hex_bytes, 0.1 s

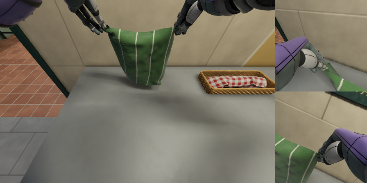R 130 125 377, -27 89 36, -5 -39 92, 0, tips 13 44 124, 20 52 126, 3 47 125, -12 47 121. L -121 124 410, 37 88 31, 66 -2 -75, 0, tips 17 -46 125, 22 -56 127, 3 -51 127, -13 -47 122. Base. Head 0 49. Camera 463, 0 75 66, 100 0 0

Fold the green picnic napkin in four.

8107DF7FC7F27F1824FFF8008008008008008008008008008008008008417DF81A80A8007E8FFF800800800800800800800800800800800800800800800800800
